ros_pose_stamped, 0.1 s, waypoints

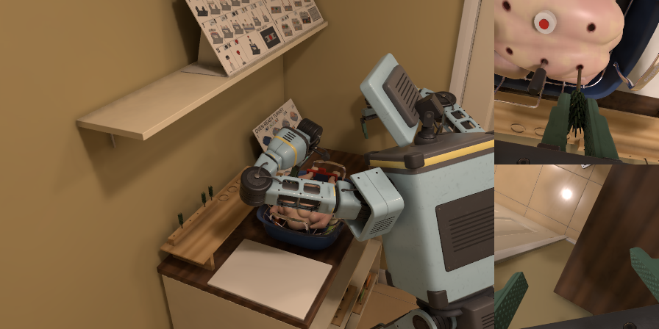R 593 -204 225, -27 -10 -96, 21 96 -16, 110. L 390 325 250, 21 20 -96, -63 78 2, 15. Base. Camera -855 937 1097, 82 -29 -49, -36 -93 -7
right_pose: {position: {x: 0.5928, y: -0.2039, z: 0.2254}, orientation: {x: -0.117, y: -0.982, z: 0.064, w: 0.131}}
right_gripper: {position: 0.1099}
left_pose: {position: {x: 0.3901, y: 0.3255, z: 0.2497}, orientation: {x: -0.328, y: 0.933, z: 0.061, w: 0.136}}
left_gripper: {position: 0.0154}
base: {forward: 0.0000, left: 0.0000, turn_left: 0.000}

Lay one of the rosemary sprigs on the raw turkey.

right_pose: {position: {x: 0.5926, y: -0.2037, z: 0.2256}, orientation: {x: -0.112, y: -0.983, z: 0.059, w: 0.131}}
left_pose: {position: {x: 0.3935, y: 0.3303, z: 0.2358}, orientation: {x: -0.324, y: 0.934, z: 0.057, w: 0.142}}
left_gripper: {position: 0.0130}
base: {forward: -0.0002, left: 0.0002, turn_left: 0.000}
